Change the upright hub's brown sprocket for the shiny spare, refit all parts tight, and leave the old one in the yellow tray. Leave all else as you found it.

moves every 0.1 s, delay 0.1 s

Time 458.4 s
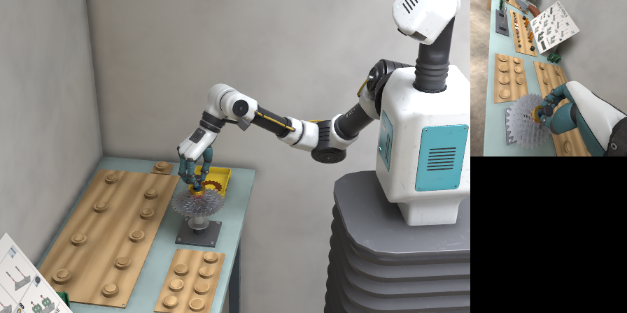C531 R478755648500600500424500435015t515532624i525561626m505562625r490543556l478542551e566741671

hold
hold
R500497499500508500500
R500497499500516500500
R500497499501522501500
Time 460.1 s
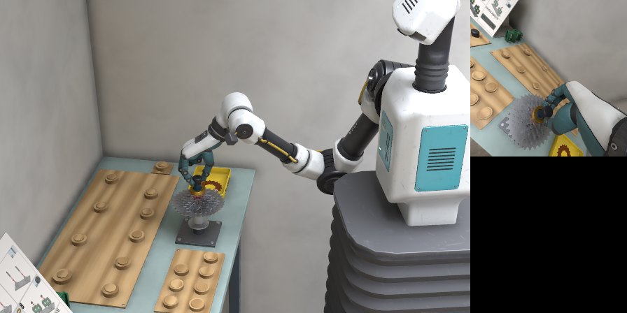C531 R478755648500600500400500499013t507533623i524561625m505560625r490543556l478542551e568752649

R501497498501508500500
R501497498500508500500t519533484i495479491
R501497498500509500500
R501498498500508500500
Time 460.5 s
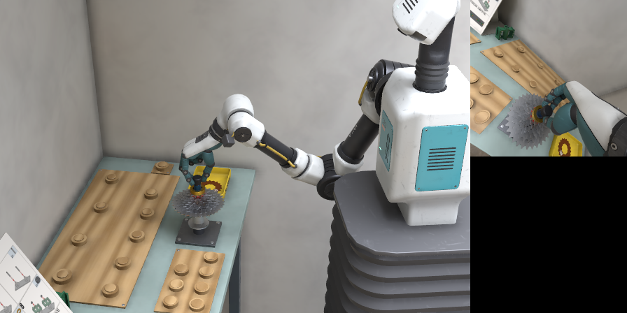C531 R478755648500600500400500507013t509533623i526561625m505560625r490543556l478542551e567752645

R500498497500509500500t518533484i492478490
R500497497500513500500
R500498498500519499500
R501498496500522500500t519534483i503480492m501488494
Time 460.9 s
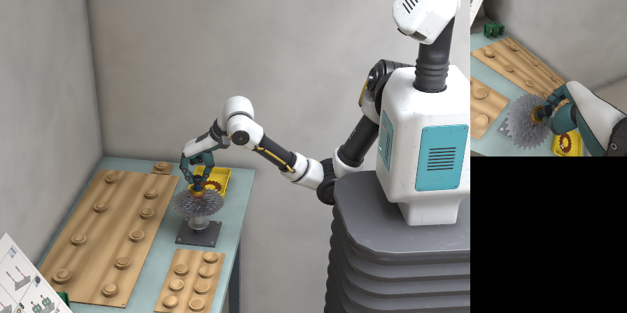C531 R478755649500600500403499522012t511532624i516563625m505556623r490543556l478542551e566753638

R500498494500523500500t517534484i505480493m501495498
R499498492500522500500t506531486m500494497
R497498492499522500500
R496498492499522500500
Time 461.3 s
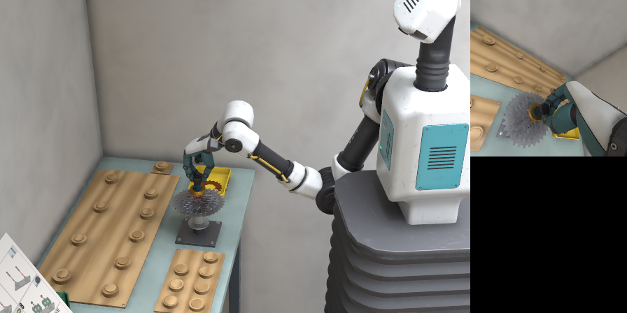C531 R479755649500600501413499550004t511537622i524564626m505548619r490543556l478542551e563753627

R497498493499521500500
R497497493499514500500t510530486i496476491m500495498
hold
hold
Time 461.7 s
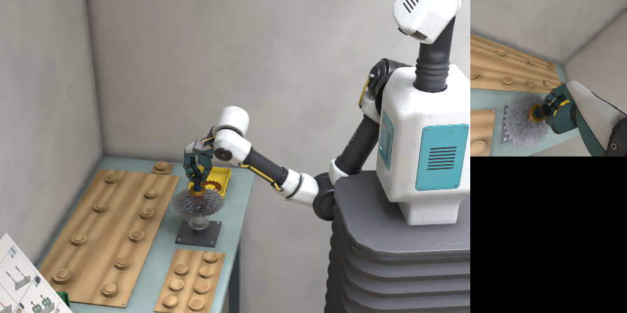C531 R479755649500600501427499568003t508538622i525563626m505549620r490543556l478542551e561752622

hold
R500499498500500500500
hold
Rt511530486i492477491m500493497
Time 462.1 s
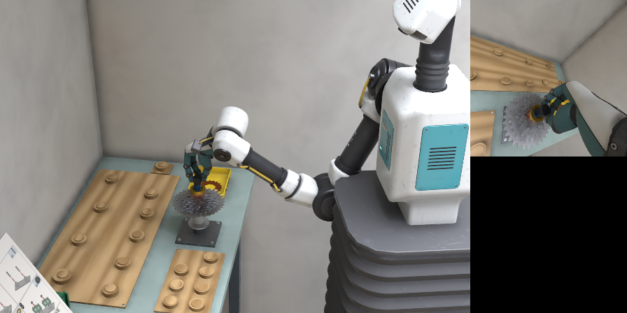C531 R479755649500600501428499570002t508539622i528562626m505548620r490543556l478542551e561752621

hold
hold
R501499499500500500500
Rt510529486i500475491m501493497
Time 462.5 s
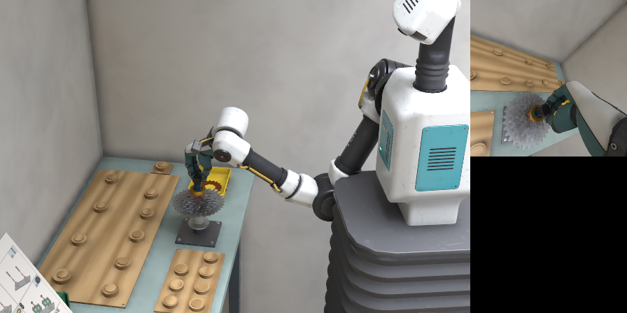C531 R479755649500600501428499570002t508539622i519562626m504548620r490543556l478542551e561752622

Rt510528486m501494497
R500498498t508528486
Rt506529485i504477490m499493496
Rt509528485m498493496
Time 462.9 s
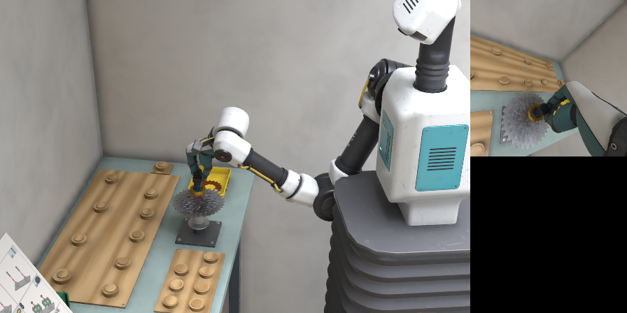C531 R479755650500600502429499570000t510539622i516558626m505548621r490543556l478542551e562752622

Rt509526487i505478491m499494497
Rt505509495i504488496m501497498
Rt501493501i500503501m501500500
Rt501491501i499505501m500503500
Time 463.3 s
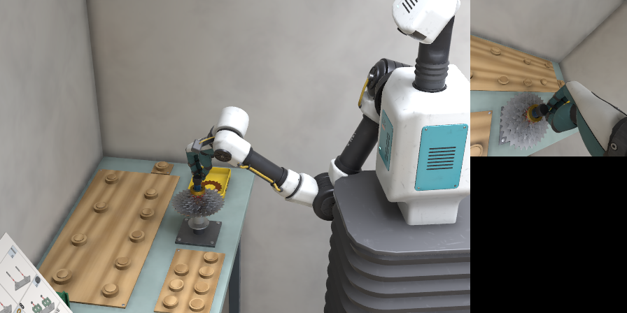C531 R479755650500600502429499570000t510542620i517556625m502550621r490543556l478542551e562752623

Rt501490501i498506500m500505501
Rt503484501i500512499m499513502r500498502l500499502
Rt505483502i504514499m501518503r500498504
Rt505487502i507513499m501516503r500498507l501498505
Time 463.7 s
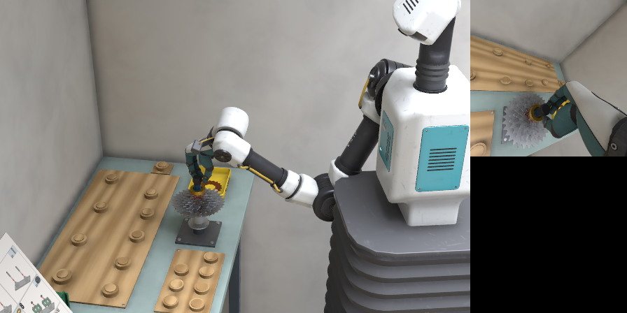C531 R479755649500600501429499570020t511528622i516567625m502558623r490542557l478542552e561752622

Rt503495502i506503500m502510502l500499503
Rt501501501i504498500m502504501r500500503
Ri502496500m502502500r500500502l501498503
Rm502501500r500500502
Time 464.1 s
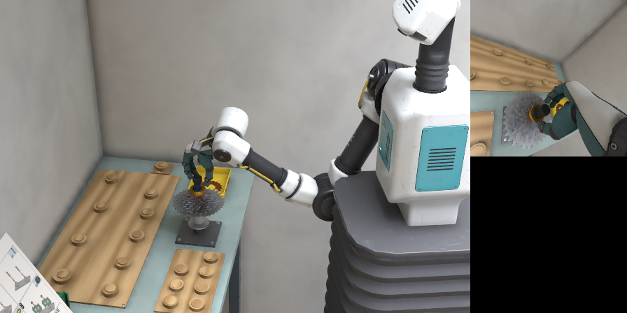C531 R479755649500600501428499570037t515520624i523573625m504571625r490541563l478540556e561752622

Rt500501500l501499503
R499498497499488500500m501500500r500500502
R497498495499472500500t500501500m501499500
R497497495499460500500
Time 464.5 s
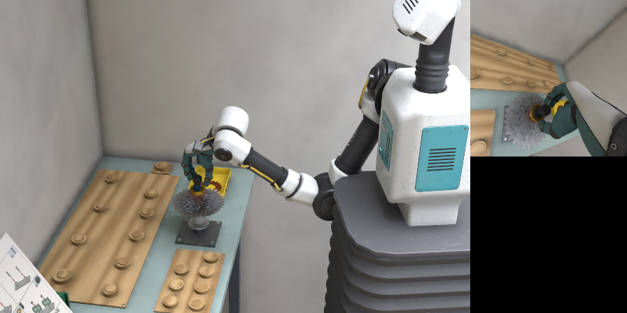C531 R478755648500600501419500559036t515521624i523572625m506572625r490541566l479539559e563753626

R499497497500456500500
R501498498500455500500
R501498499500454500500
R501498498499454500500
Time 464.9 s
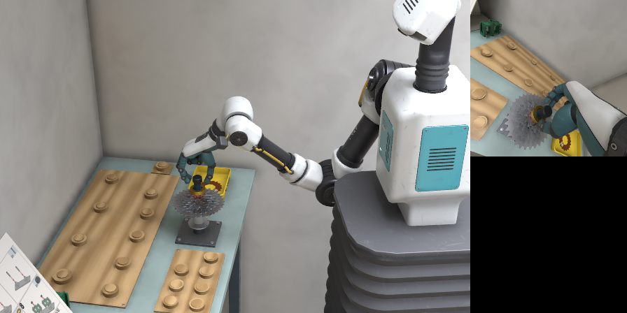C531 R478755648500600501401500512035t515522624i523572625m507571625r490541566l479539559e566753639

R501498499499455500500
R501498498499456500500
R501498499499456500500
R501497499499466501500
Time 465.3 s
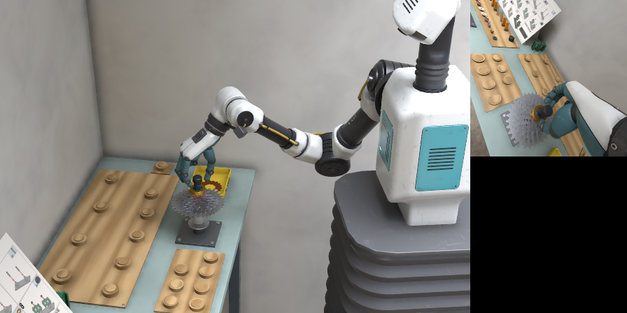C531 R478755648500600501411501455035t515522624i523572625m507571625r490541566l479539559e568746663

R501498499499481501500
hold
hold
hold
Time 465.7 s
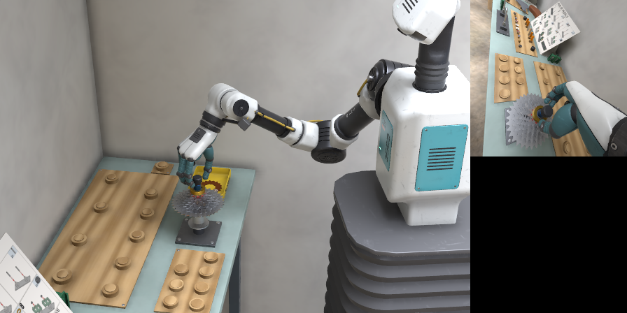C531 R478755648499600500424500434035t515522624i523572625m507571625r490541566l479539559e566741671

R500499499t500504500i500496500m500495500
R500500499500501499500
R500499499
Rt500503500i500496500m500495500
Rt500503500
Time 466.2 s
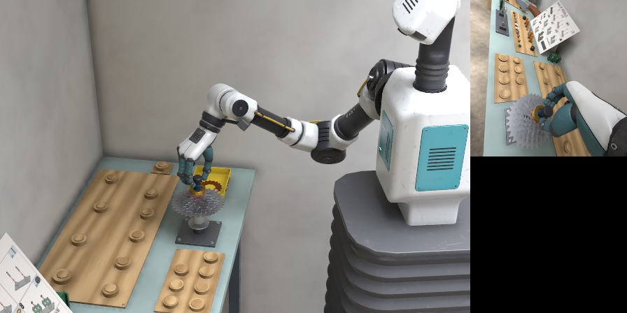C531 R478755648500600500424500435027t515526624i523568625m507566625r490541566l479539559e566741670

Rt500503500i500496500m500495500
Rt500503500i500496500m499500500
Rt500504500i500496500
Rt500499500i500496500
Rt501511497i499496499m500493498r500500499
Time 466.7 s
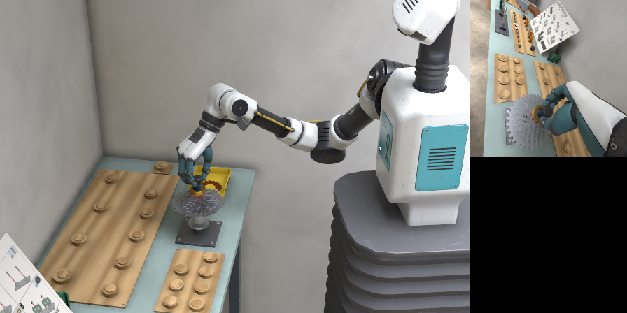C531 R478755648500600500424500435020t515529624i523563625m506564625r490541566l479539559e566741670

Rt502524492i498489496m500487495r500500497l500501498
Rt504533485i498484493m500483492l501500497
Rt502525490i499488495m500488494r500500497l501500497
Rt502522492i499490496m499489495r500500497l501500498
Ri498490497l500500498
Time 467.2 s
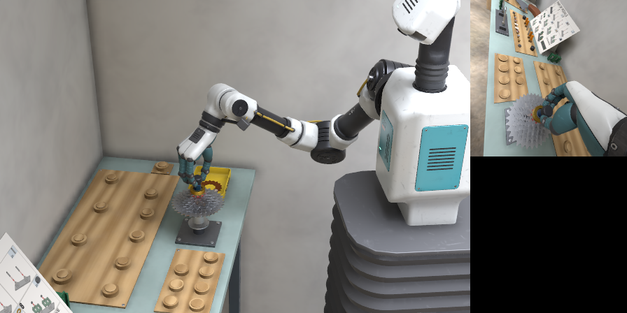C531 R478755648500600500424500435016t516531624i524562625m506562625r490541562l480539556e566741670

Rr500500497l500500498
hold
Rr500500497l500501498
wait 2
R500498499500508500500r499501498l500501498
R500498499500516500500
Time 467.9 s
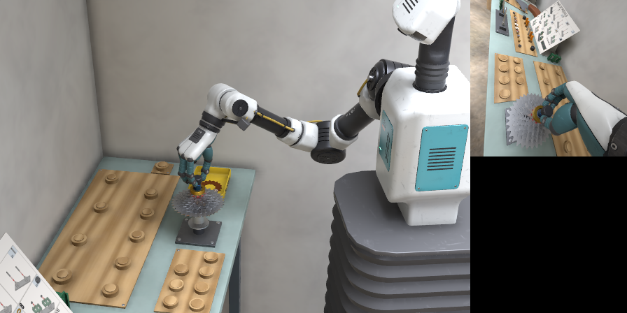C531 R478755648500600500424500435016t515531624i524562625m505562625r490541558l479540553e566741670

R500498499500522500500
R500498499500523500500t504525491i498488496m500487495r500501499l500501499
R500498499501523500500t506528489i497487495m500485494r500502499
R500499499501522500500t508531486i497486494m500484492
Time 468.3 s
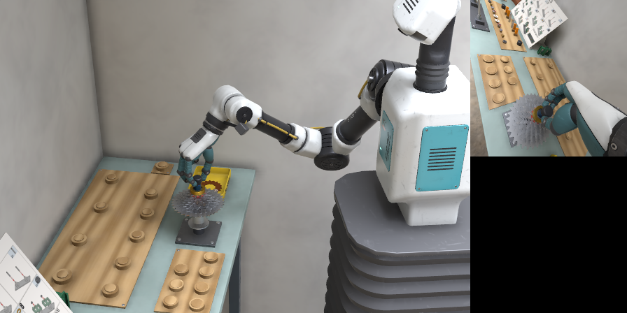C531 R478755648500600499411500455016t512531623i524562625m505562625r490541557l478541551e568744666

R500499499501522500500
R500498500500523500500t511531486
R500498499500523500500t512531487
R500498499500522500500
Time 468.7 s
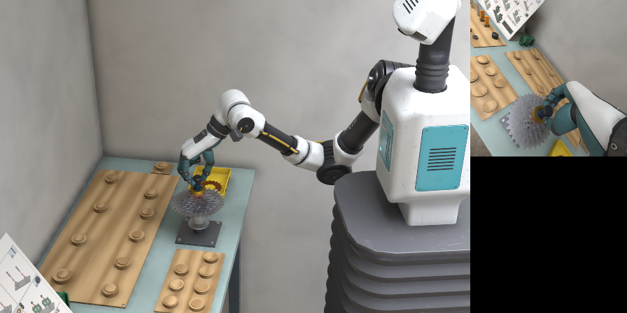C531 R478755648500600499402500482014t509532623i524561624m506562625r490543556l478542551e568749656

R501498498501517500500t515530487i497485495
R501498499501512500500
R500498499501509500500t517531486m499483492
R500498499500508500500
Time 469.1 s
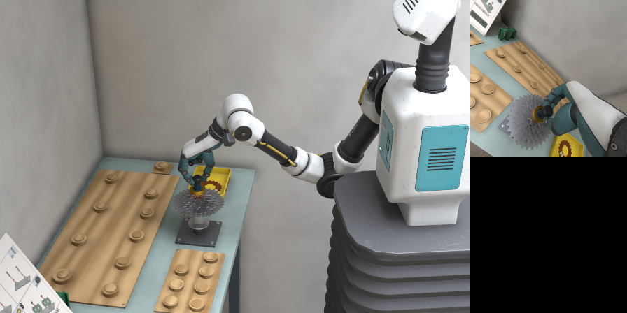C531 R478755647500600500400500505014t508532623i525560625m506562625r490543556l478542551e567752646

R500498499500508500500
R501498499500508500500t518532486i496486494
R501498499501508500500
R500498499501508500500t520532485
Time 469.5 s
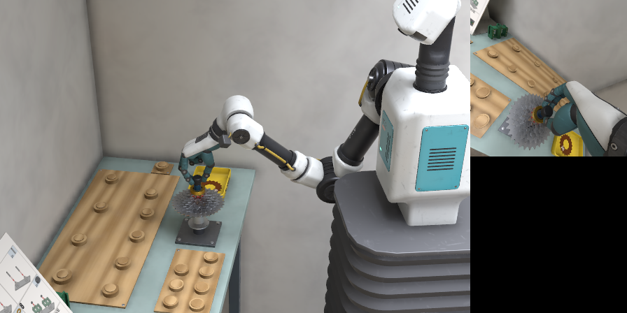C531 R478755647500600499401500516014t509532623i525560625m507562625r490543556l478542551e566753641

R500498499500509500500
R501498499500509500500
R501498497500508500500t519532484i497483493m499486493
R500498496500509500500
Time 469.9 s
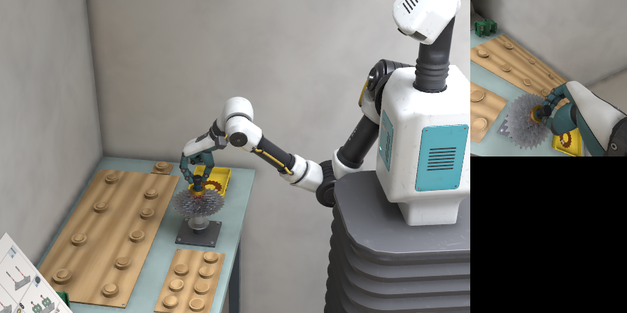C531 R478755648500600500403500525014t511532623i524562625m507559624r490543556l478542551e566753638

R500498496500513500500
R500498496500517500500
R499498495500516500500i495482492
R499498495499513500500t519531485i495481492m498489495
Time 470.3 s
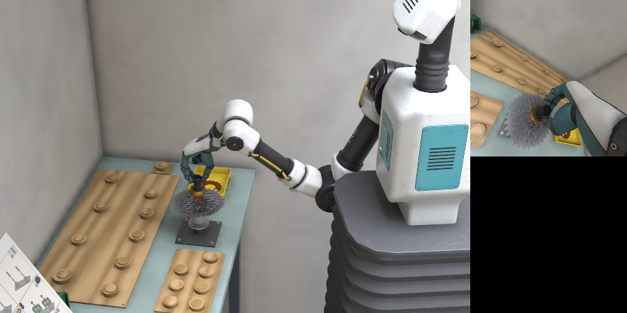C531 R478755649500600501409500542012t511533623i526563625m507558623r490543556l478542550e564753630

R498498495499509500500
R498498494499508500500m499493497
R498498493500508500500i496479491m500497498
R497498493499509500500m500499500
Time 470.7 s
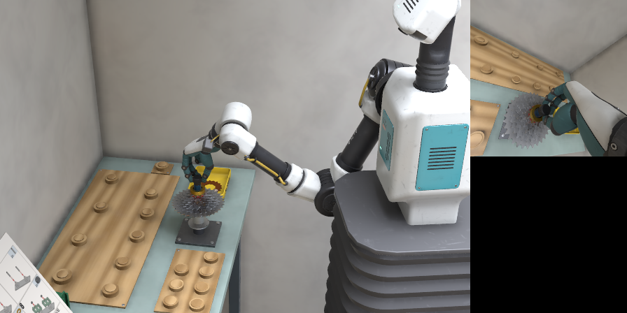C531 R479755649500600500414500552008t511534622i525563625m505552621r490543556l478542550e563753628

R497498494499513500500
R497498494499516501500i495478490
R496498494500513501500
R496498494
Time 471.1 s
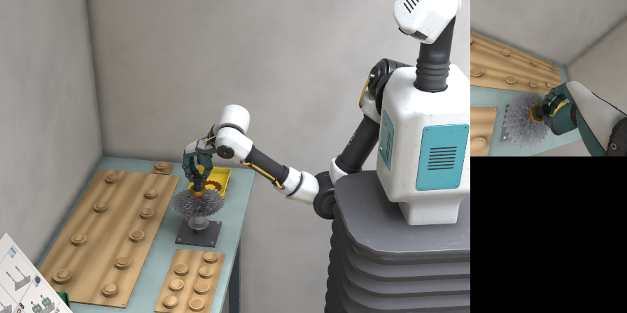C531 R479755649500600500425500567007t510536622i526563625m505553622r490543556l478542550e561752622

Rt520528486i493477490
hold
R496498494499500500500
R499499498500500500500t509525488i504485495m500494496
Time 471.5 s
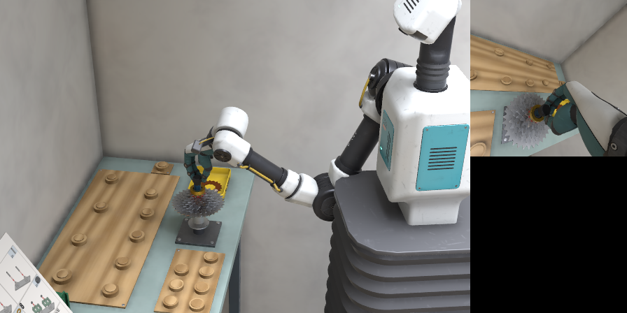C531 R479755649500600501428499569005t510537622i516561624m505552621r490543556l478542550e561752622

hold
Rt507526488i504484495m500494497
Ri501481494m500494498
Rt507522491i499482494m500495498
